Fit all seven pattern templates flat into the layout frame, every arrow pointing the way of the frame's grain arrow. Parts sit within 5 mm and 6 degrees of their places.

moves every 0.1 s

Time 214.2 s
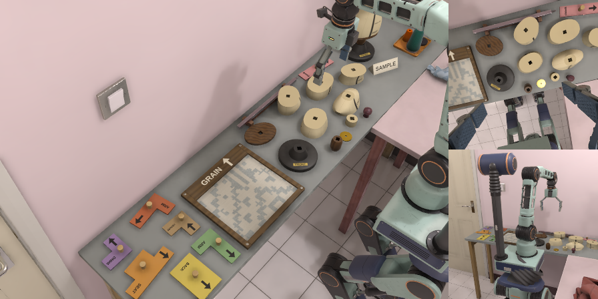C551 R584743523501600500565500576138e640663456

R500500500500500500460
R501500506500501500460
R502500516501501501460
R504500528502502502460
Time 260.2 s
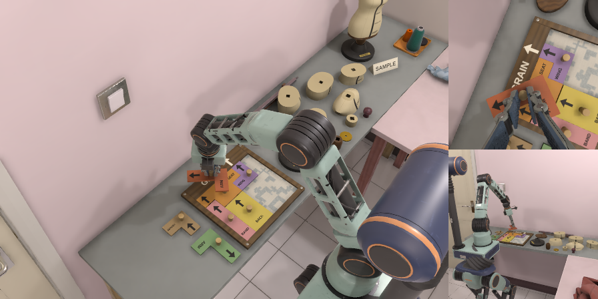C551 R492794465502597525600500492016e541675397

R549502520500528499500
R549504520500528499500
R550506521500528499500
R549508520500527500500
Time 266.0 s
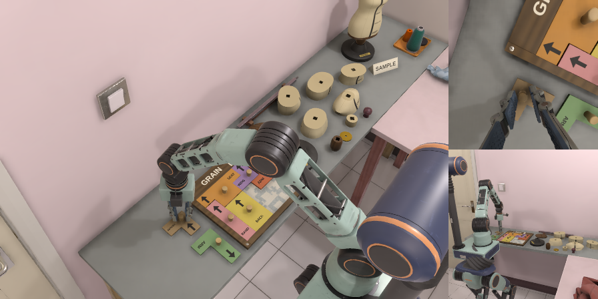C551 R469813436501600500600499498026e526687400

hold
R501501500
hold
hold
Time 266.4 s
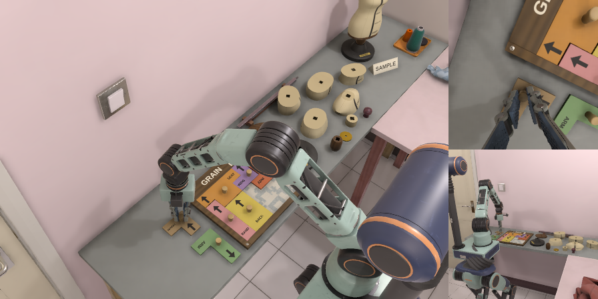C551 R469813436500600500600500498016e526686400

R502491501
R505480502
R515471506
R525469511
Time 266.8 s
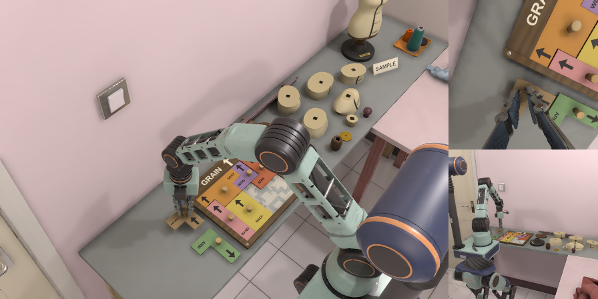C551 R473804438500600500600500498016e531682399

R536472517
R544479520
R548487521500499499500
R548492521
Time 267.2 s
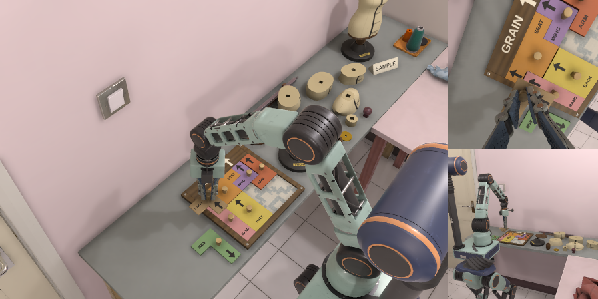C551 R492796446500600500600500499016e544674399

R548495522
R549497522
R550500522
R550501522
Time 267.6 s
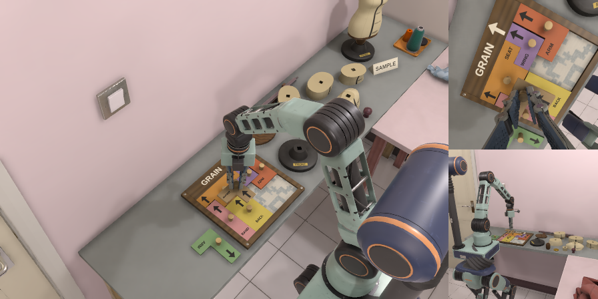C551 R511795454500600500600500499016e554670400

R550503523
R549505522
R548509521500499500500
R546512521
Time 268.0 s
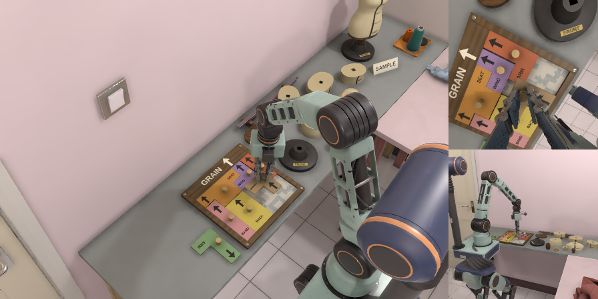C551 R535798465499600499600501500016e561669404

R540517518
R530520514
R518519508501500499500
R508515503
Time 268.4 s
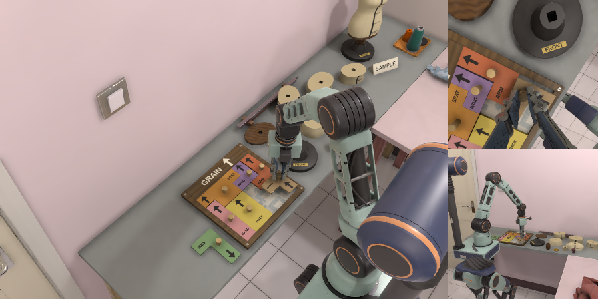C551 R547806470500600500600500500016e562671411

R502509501
hold
hold
hold
R499501499
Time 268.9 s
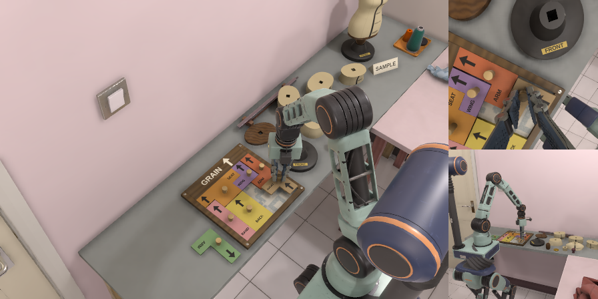C551 R547808470500600500600500500016e561672412

R500503499
R500505499
R500505500
R500505500
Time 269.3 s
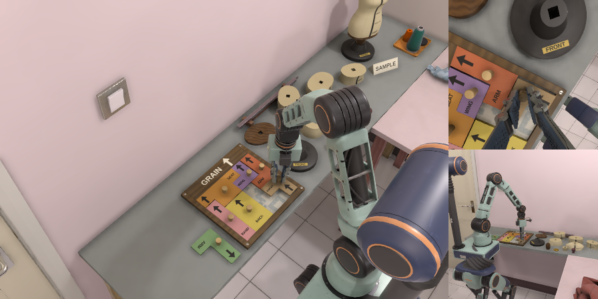C551 R547810470500600500600500500016e561672413

R500504502
R501503503
hold
R500501501
hold
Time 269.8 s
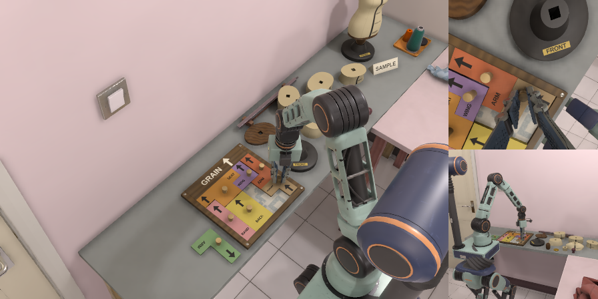C551 R547811470500600500600500500016e560673415

hold
R500500501500500500515
hold
hold
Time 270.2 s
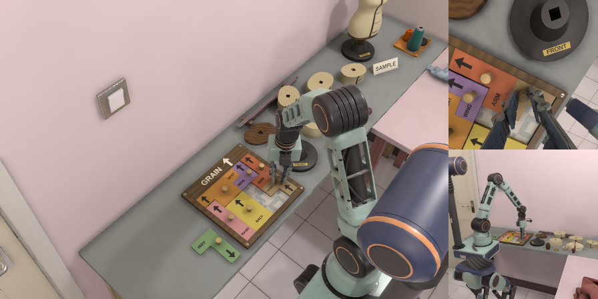C551 R547811471500600500600500500030e560673415

hold
hold
hold
R500490499
R498480498500501500500
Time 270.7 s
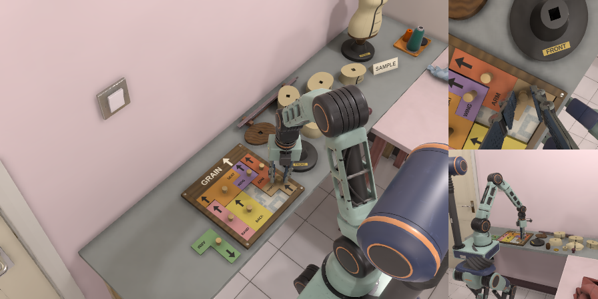C551 R547811470500600500600500500031e561673414

R491476490500504500500
R482480480499507500511
R474488469499510500500
R468496463500512500500
